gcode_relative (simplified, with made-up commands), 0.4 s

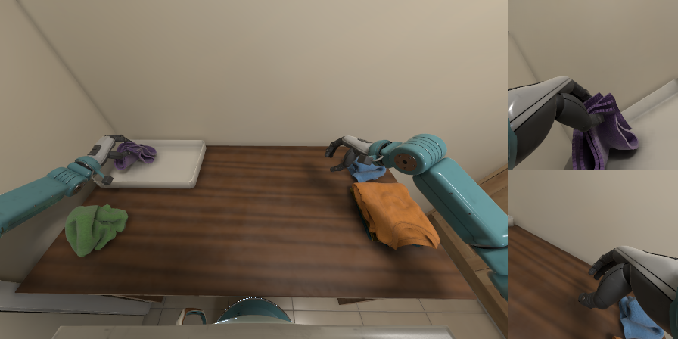R 537 -254 952, 16 34 -93, 99 0 17, 41, tips 15 19 124, 21 75 125, 4 75 125. L 655 487 908, 71 -22 -67, -69 0 -73, 6, tips 16 -37 124, 21 -59 125, 4 -58 125. Base. Head 0 49. Camera 149 0 1352, 66 0 -75, 0 -100 0

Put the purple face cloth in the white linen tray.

T1 G91 G1 X0.0 Y0.0 Z0.0 A0.0 B0.0 C0.0 S41.3
T2 G91 G1 X-6.4 Y-3.0 Z-7.8 A-0.1 B1.3 C-0.1 S0.0
